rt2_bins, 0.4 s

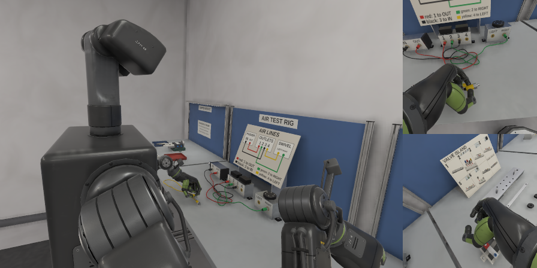R 475 -267 223, 57 50 -66, 50 -84 -21, 12, tips 17 28 107, 17 67 108, 6 43 74, -10 40 66, -22 39 60. L 395 353 46, 7 -48 -87, -97 -22 4, 1, tips 18 -34 106, 18 -57 107, 6 -44 63, -10 -41 57, -22 -41 51. Base. Camera 10 -482 535, 43 88 -18, 90 -43 4

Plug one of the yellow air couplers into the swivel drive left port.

0 128 128 128 128 128 128 223 128 128 128 128 128 128 128 128 128 128 128 128 128 128 128 186 90 146 90 150 203 255 128 125 127 129 131 126 128 128 128 128 127 127 128 128 128 128 128 128
